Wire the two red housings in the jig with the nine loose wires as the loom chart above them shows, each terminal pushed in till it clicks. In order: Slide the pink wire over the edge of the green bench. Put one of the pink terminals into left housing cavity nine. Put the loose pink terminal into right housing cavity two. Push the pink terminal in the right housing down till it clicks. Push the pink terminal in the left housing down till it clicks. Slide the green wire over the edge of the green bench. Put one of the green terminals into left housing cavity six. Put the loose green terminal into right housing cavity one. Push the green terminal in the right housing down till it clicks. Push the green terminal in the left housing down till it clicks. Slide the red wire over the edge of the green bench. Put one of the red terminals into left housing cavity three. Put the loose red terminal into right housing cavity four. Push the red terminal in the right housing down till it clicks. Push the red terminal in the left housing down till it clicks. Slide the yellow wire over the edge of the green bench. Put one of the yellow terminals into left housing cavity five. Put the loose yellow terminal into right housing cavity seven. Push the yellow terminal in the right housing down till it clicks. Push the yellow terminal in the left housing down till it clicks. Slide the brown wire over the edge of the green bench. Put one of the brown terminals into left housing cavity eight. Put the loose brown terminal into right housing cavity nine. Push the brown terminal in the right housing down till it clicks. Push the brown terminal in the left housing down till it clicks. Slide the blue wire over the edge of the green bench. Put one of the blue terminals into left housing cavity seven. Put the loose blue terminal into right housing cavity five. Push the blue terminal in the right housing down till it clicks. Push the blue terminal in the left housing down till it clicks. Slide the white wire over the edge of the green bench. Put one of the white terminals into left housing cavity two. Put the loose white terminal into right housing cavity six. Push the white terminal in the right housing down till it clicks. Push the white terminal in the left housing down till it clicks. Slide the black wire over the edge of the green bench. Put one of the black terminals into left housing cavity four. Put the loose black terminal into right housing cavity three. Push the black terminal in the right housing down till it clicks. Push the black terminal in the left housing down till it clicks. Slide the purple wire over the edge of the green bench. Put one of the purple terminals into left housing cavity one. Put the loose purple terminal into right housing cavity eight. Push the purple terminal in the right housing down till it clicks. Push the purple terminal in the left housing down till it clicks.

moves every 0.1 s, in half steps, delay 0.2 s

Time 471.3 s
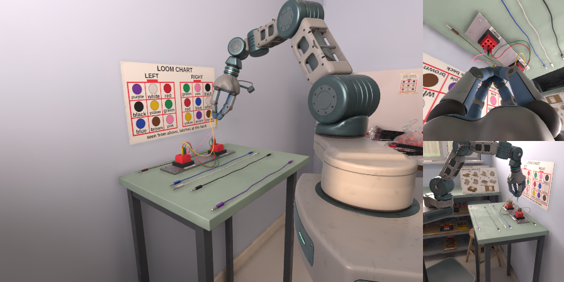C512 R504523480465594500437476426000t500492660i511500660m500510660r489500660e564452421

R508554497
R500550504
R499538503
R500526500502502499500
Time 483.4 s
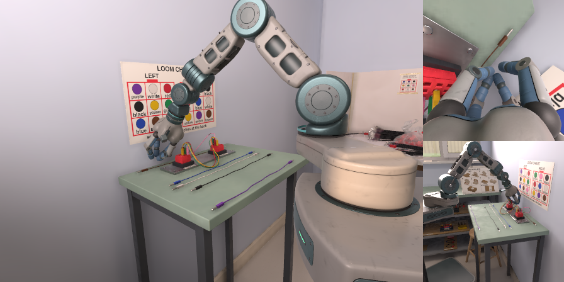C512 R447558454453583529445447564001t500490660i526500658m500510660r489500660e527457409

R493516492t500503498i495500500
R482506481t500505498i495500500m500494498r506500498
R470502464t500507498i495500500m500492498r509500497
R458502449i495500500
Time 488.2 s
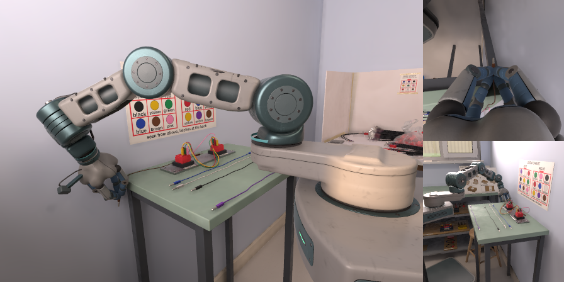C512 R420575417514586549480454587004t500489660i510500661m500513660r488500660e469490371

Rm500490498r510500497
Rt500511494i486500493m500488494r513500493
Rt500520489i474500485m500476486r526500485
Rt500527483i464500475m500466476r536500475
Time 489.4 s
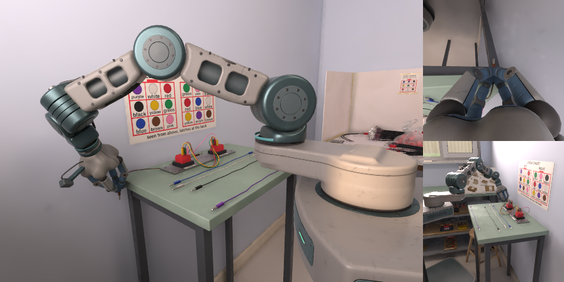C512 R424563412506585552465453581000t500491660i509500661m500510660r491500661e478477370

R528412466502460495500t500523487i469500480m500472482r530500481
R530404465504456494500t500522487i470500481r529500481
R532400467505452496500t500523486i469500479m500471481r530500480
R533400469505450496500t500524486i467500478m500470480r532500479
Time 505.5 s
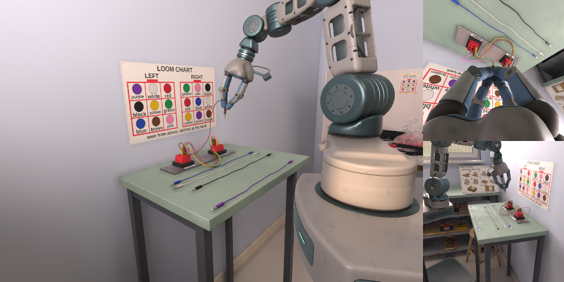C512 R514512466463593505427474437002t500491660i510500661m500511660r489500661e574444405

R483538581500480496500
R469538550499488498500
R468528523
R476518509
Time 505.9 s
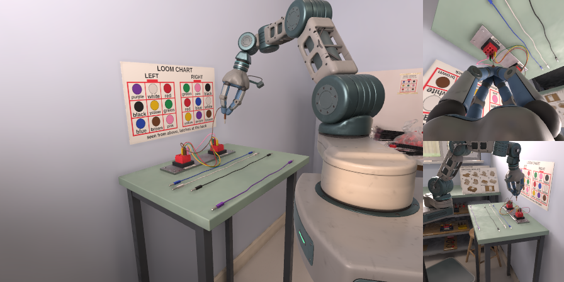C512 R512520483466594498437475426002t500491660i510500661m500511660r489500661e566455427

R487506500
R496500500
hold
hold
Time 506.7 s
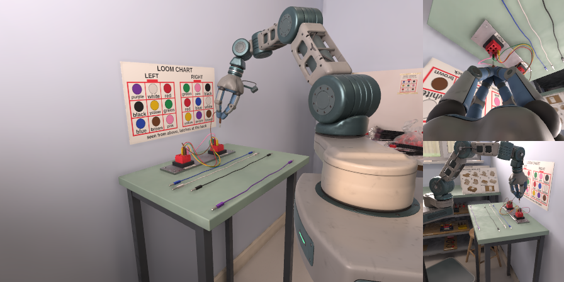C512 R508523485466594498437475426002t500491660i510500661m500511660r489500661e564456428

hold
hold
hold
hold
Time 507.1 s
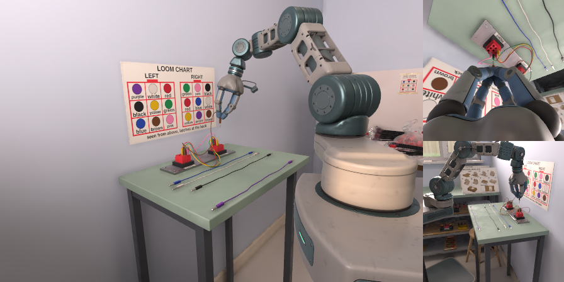C512 R508523485466594498437475426002t500491660i510500661m500511660r489500661e564456428

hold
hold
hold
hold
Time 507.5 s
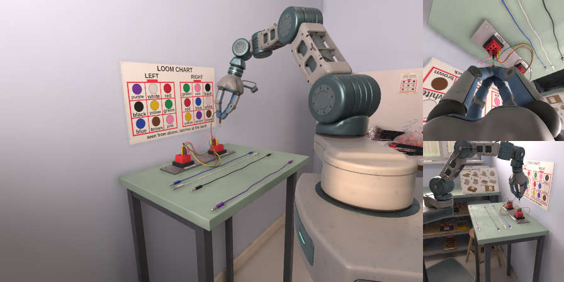C512 R508523485466594498437475426002t500491660i510500661m500511660r489500661e564456428

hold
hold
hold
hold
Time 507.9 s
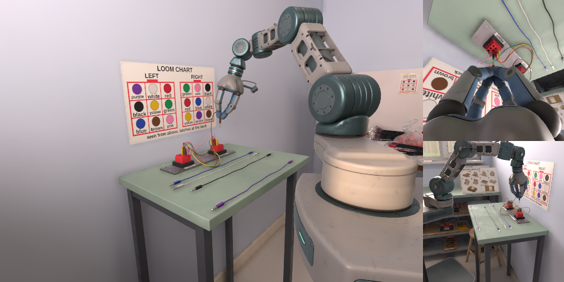C512 R508523485466594498437475426002t500491660i510500661m500511660r489500661e564456428

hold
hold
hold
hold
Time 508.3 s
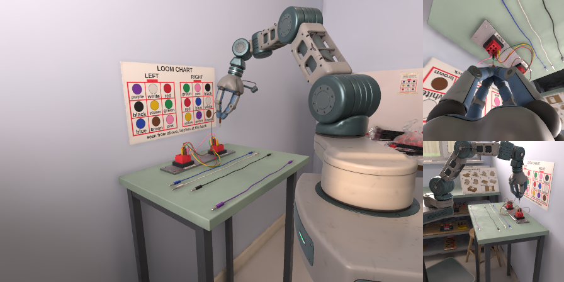C512 R508523485466594498437475426002t500491660i510500661m500511660r489500661e564456428

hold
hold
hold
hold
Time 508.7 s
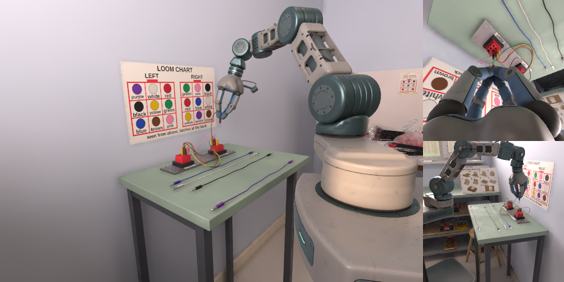C512 R508523485466594498437475426002t500491660i510500661m500511660r489500661e564456428

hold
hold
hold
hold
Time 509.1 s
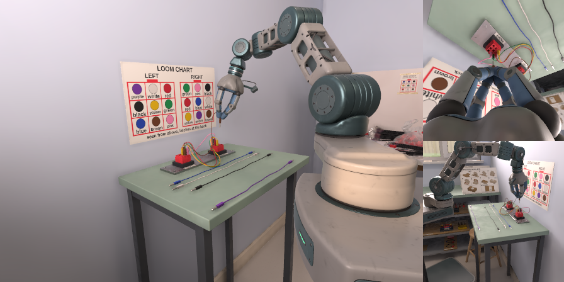C512 R508523485466594498437475426002t500491660i510500661m500511660r489500661e564456428

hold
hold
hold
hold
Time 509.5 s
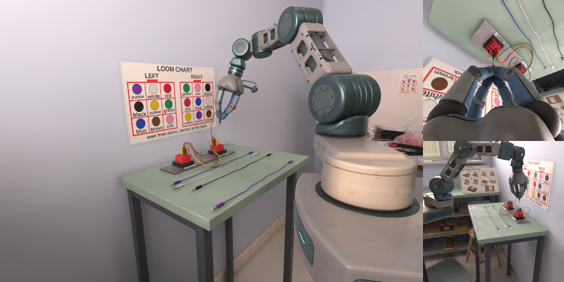C512 R508523485466594498437475426002t500491660i510500661m500511660r489500661e564456428

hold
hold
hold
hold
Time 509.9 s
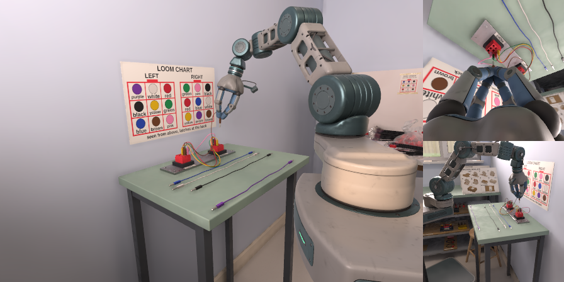C512 R508523485466594498437475426002t500491660i510500661m500511660r489500661e564456428

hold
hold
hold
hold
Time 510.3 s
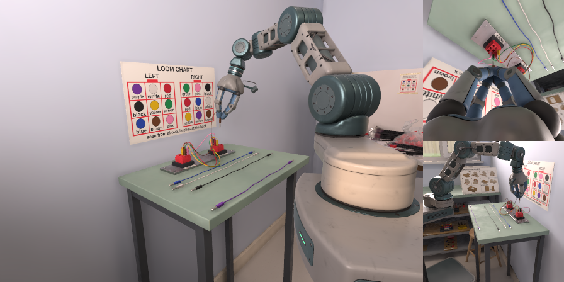C512 R508523485466594498437475426002t500491660i510500661m500511660r489500661e564456428

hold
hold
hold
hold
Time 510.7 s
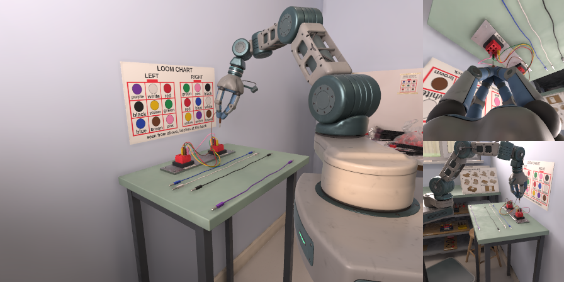C512 R508523485466594498437475426002t500491660i510500661m500511660r489500661e564456428

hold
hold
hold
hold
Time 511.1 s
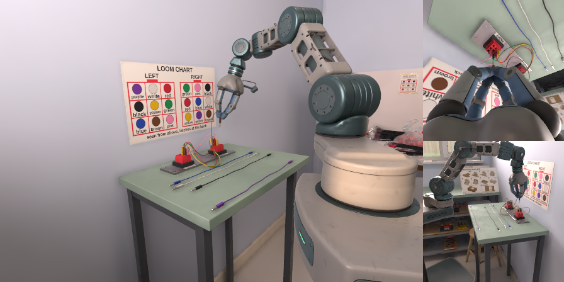C512 R508523485466594498437475426002t500491660i510500661m500511660r489500661e564456428

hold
R504526500497500499500
R508552504493500498500
R506558504
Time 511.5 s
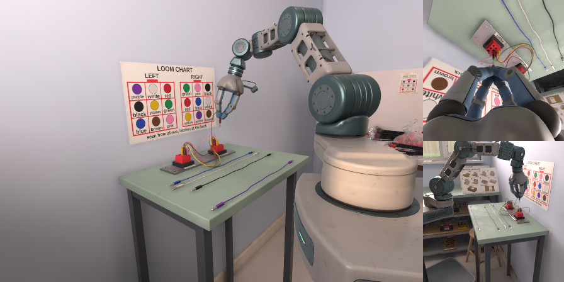C512 R509525484466594497437475426002t500491660i510500661m500511660r489500661e564457428

R503552501
R499544498
R499536498
R498528501
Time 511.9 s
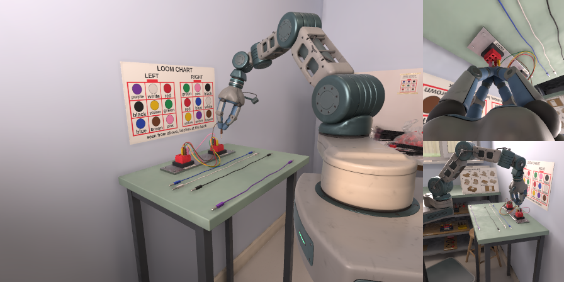C512 R509536485466594495437473427002t500491660i510500661m500511660r489500661e564459430

R497520499
R499516498
R498514501
R498508501
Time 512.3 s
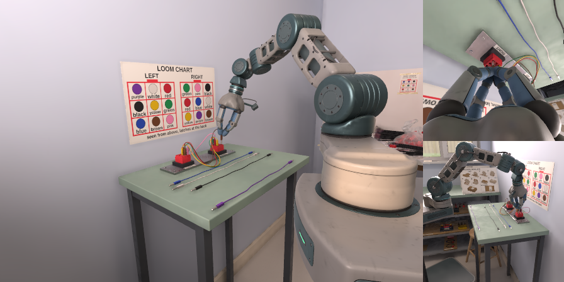C512 R509541485466594495437473427002t500491660i510500661m500511660r489500661e564460430

hold
hold
R502500499
hold
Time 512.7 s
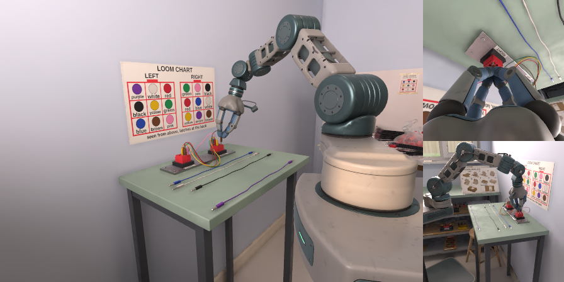C512 R509542485466594495437474427002t500491660i510500661m500511660r489500661e563460430

R497504499
R496508500
R497512499
R497512499
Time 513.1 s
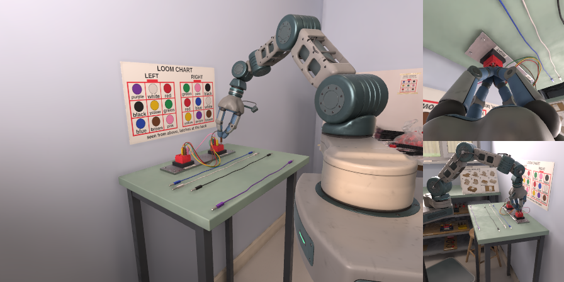C512 R509543485466594495437474427002t500491660i510500661m500511660r489500661e563461430

R499508498t500504496i491500494m500492494r509500494
R500502500t500493498i505500497m500504497r497500496
R500500500t500486498i514500497m500511497r488500496
Rt500487499i514500498m500512498r487500497
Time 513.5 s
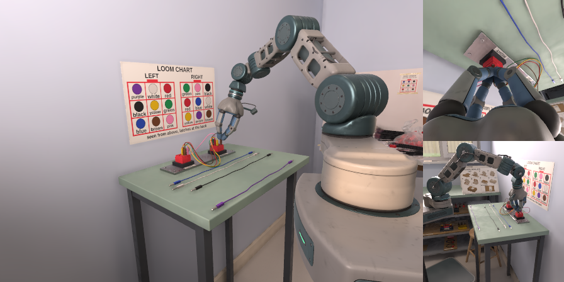C512 R508545485466594495437474427004t500490658i510500659m500512659r488500660e563461431

hold
Ri505500500m500504500r495500500
hold
hold
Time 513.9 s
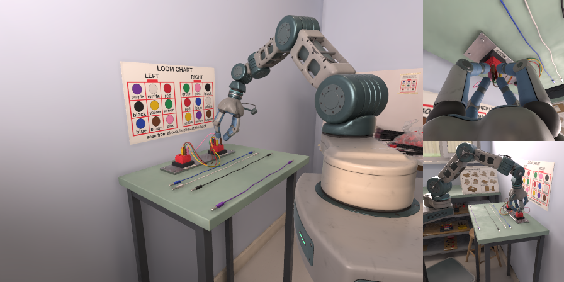C512 R508545485466594495437474427028t500477657i523500657m500523657r476500657e563461431

R500496500
R500494500
hold
R500498500
hold
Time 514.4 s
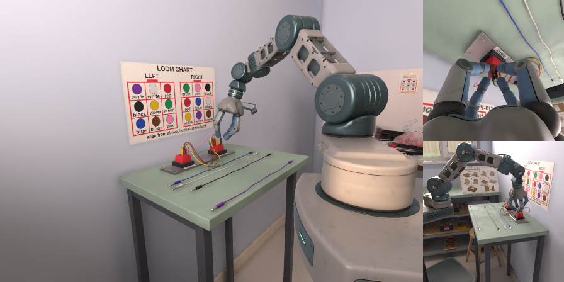C512 R508544485466594495437474427028t500477657i523500657m500523657r476500657e563461430

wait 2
R500492500t500492500i508500500m500508500r492500500
R499484498497502499500
R492480496492512496500r494500500
R485482495487524494500e487504505
R476488494482536492500
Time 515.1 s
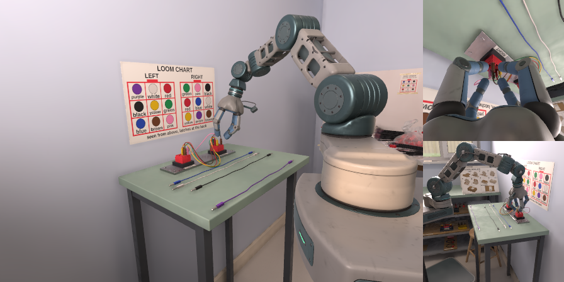C512 R508542484467594494435473429041t500470657i530500657m500529657r470500657e562460430

R474494493477546489500
R474500493479540491500
R481500494485528495500
R490500495492514496500
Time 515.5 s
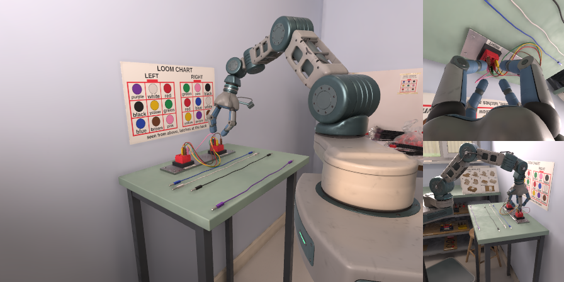C512 R503540483471595489415469456044t500469657i531500657m500531657r469500657e556462433

R492504495497504499500
R492508496
R495508498
R497510499
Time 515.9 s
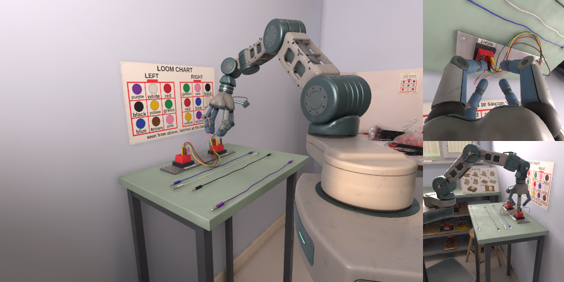C512 R501540482472595488412469463044t500469657i531500657m500531657r469500657e554462433

R497516499t500499501
R502522499
R504528499t500496502
R504532499
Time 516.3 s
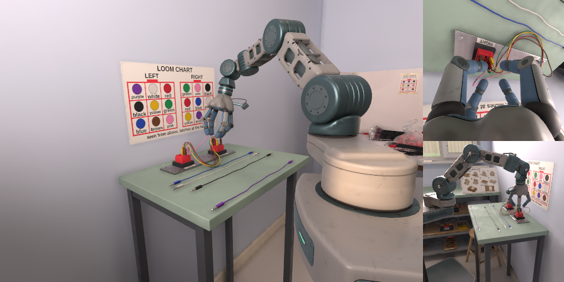C512 R500542482472595488412469463041t500472656i531500657m500531657r469500657e554462433

R502538495t500491503
R501536491t500488505
R498532490t500483507
R496530495t500480509
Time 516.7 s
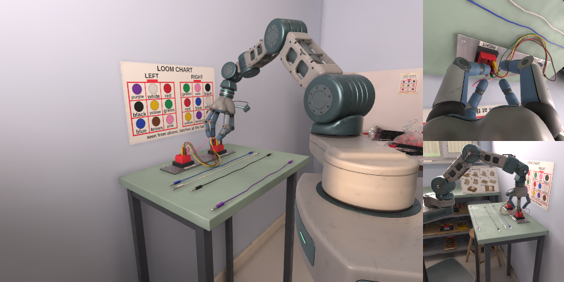C512 R502545482472595490412470463032t500480652i531500657m500531657r469500657e555462433

R494530500t500477510
R494530502t500474510r499500501
Rt500471510
Rt500469510
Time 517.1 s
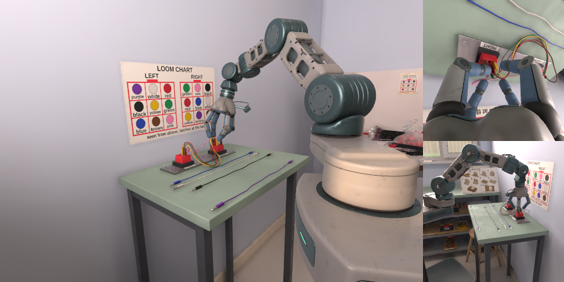C512 R502545483472596490412470462032t500480652i531500657m500531657r469500657e555463433

Rt500467510
R494530502t500465510
R494518502t500464509
R497502503t500463508r501500499
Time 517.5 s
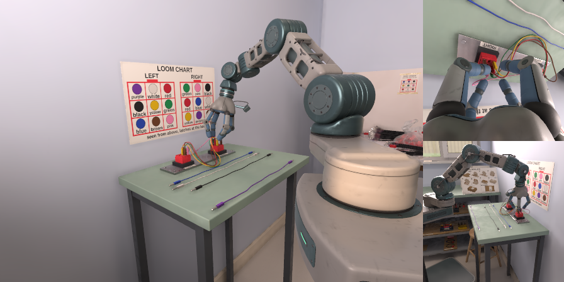C512 R502544482472596490412471462034t500479654i531500657m500531657r468500658e554463433

R501478504496502501500t500465507
R504456500498506501500t500469505
R494446483502522495500t500477502
R473448461507538489500t500510498
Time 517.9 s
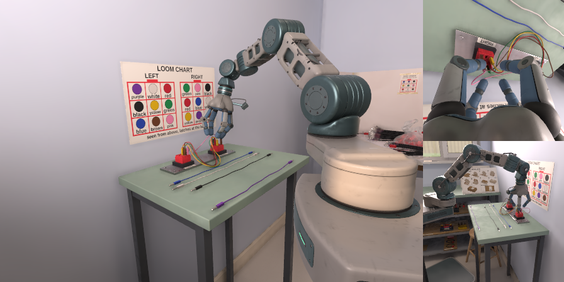C512 R500538482473595489411470464065t500448662i531500657m500531657r469500657e554461432

R451468441509550484500t500524496
R446486435510556481500t500524496e471460421
R449492436510558481500t500514497
R451492437512560481500
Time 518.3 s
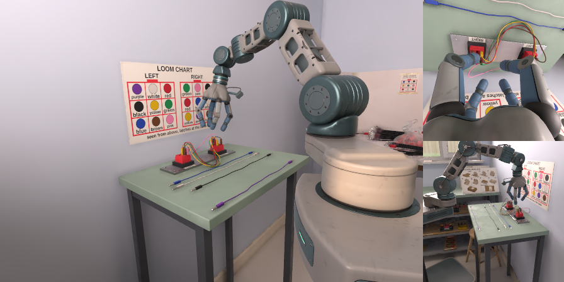C512 R493531472481598502402481496050t500462659i531500657m500531657r469500657e550451417

R449494438511560479500
R447494437511560479500
R446494439509560479500
R448500440509556479500
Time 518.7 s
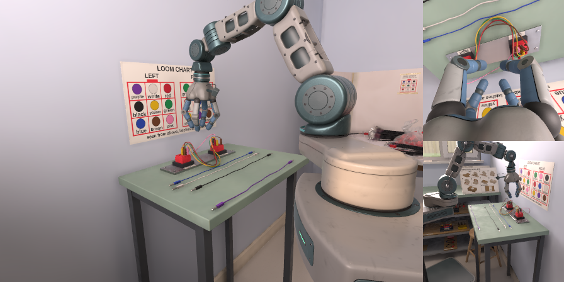C512 R483530459499599515408493538044t500468658i531500657m500531657r469500657e538448406

R463524456507542485500
R480544475505528490500
R496544495502514495500
R501534504
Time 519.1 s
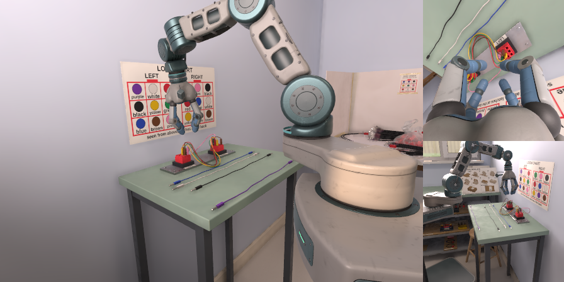C512 R475532450514597518423499564044t500468658i531500657m500531657r469500657e522451402

R507528508
R510524511
R508518510
R504512505
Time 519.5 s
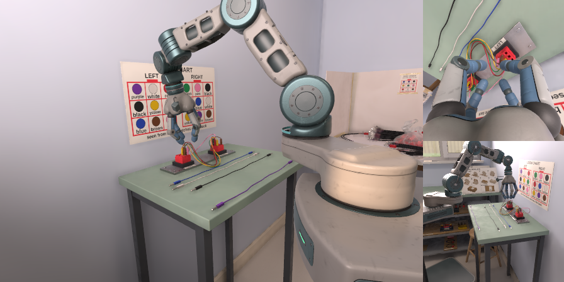C512 R476540451516597518426500567044t500468658i531500657m500531657r469500657e521453403

R503512501
R502514499
R499518498
R498524494i502500501
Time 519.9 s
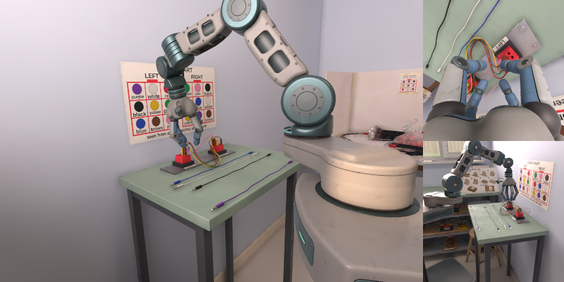C512 R477543452516597518426500567044t500468658i530500657m500531657r469500657e521453404

R500534494i505500502
R502538495i509500504
R508534497i514500507
R510530498i519500509
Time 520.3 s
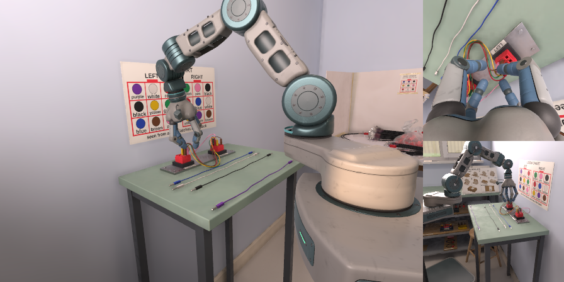C512 R475545450514597518426499567044t500468658i519500650m500531657r469500657e521453404

R507528502i522500511
R502528506500500494500i525500512e486520509
Ri528500513
R502530506i532500513
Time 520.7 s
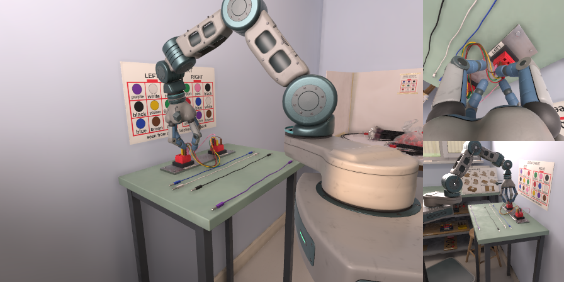C512 R475546450514597518426498567044t500468658i518500650m500531657r469500657e521454404

R502530506i535500513m500501500
Ri537500513m500501501
Ri538500513
Ri540500512
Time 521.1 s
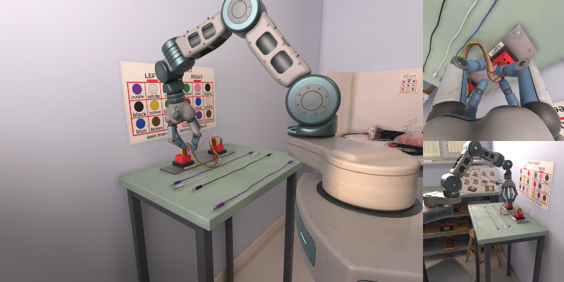C512 R475545450514597517426499567044t500468658i518500651m500532657r469500657e521455405

R503528508i541500512
R502512506i543500511
R501490504i544500511
R498464501i543500509
R497444492502502495500t500502499i514500503m500498499r501500500
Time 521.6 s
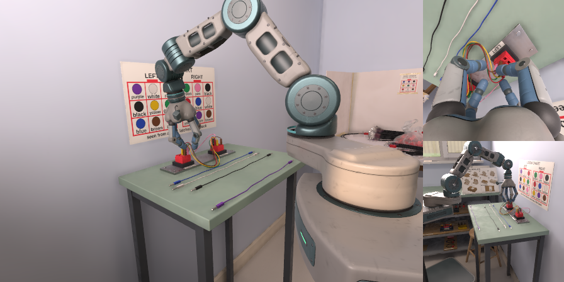C512 R476544451515597517426499567045t500468658i524500655m500532658r469500657e521454404

R506438476505518492500t500511496i466500491m500483494r514500495
R514456458508536486500t500504500i501500498m500495500r503500501
R517484447509548484500i517500496r501500501
R522508439510554481500i515500499
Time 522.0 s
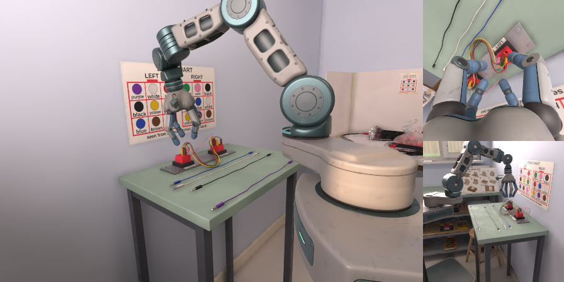C512 R477533447520596518432501573032t500474656i537500660m500525656r475500655e518452399

R527526435511554479500i491500498m500503501
R525540435509552479500i487500499
R522558439509544484500i487500499
R522568449506534487500i486500499e500534504
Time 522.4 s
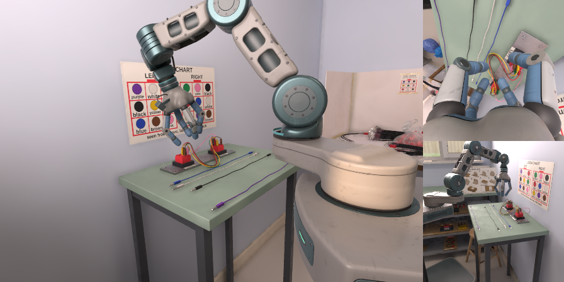C512 R482535434539591513465502594035t500473658i547500658m500527658r473500657e509454394

R518558463504522492500i487500500e507536508
R509542478500512496500t500503499i491500499m500495498r504500499
R503520490t500499500i494500500m500500499r499500500
R501506497t500499500r499500500
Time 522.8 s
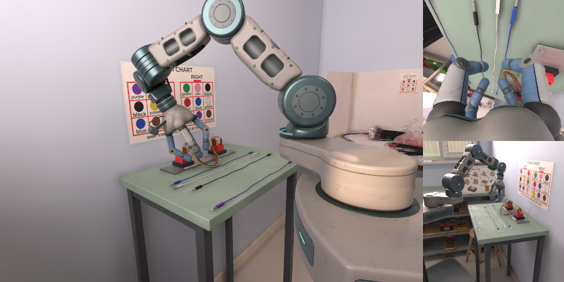C512 R486548424549587508487499599036t500473658i532500658m500528658r473500657e508461395

R500500500
Rm500501501
hold
hold
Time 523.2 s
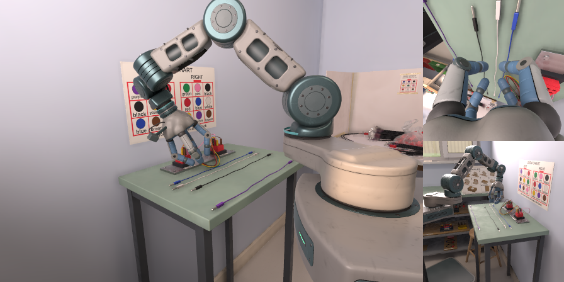C512 R486549424549587507488499599036t500472658i528500657m500527657r473500657e509461395

R498512501
R497528503
R499538503
R501540502
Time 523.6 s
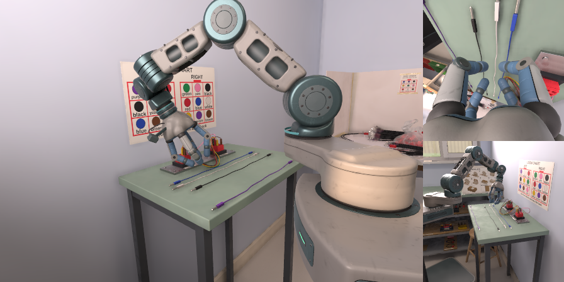C512 R486552424549587507488499599036t500472658i528500658m500528658r472500657e509463396

R500532500
R498522501
R493514492
R482506479
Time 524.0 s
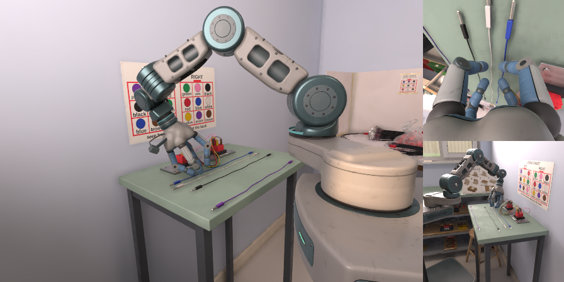C512 R486559424549587507488499599036t500472658i526500657m500528658r472500657e508466397

R470502464
R457500454i504500502
R453500449i505500502
R453502449i505500502
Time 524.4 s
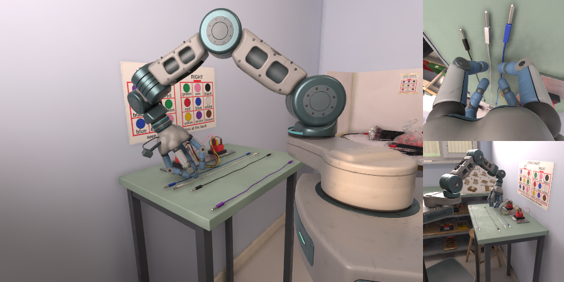C512 R480559417549587507488499599036t500472658i524500656m500528658r472500657e505468394

R456502450i506500502
R456502450i507500502
R456500450
R456502450i508500503
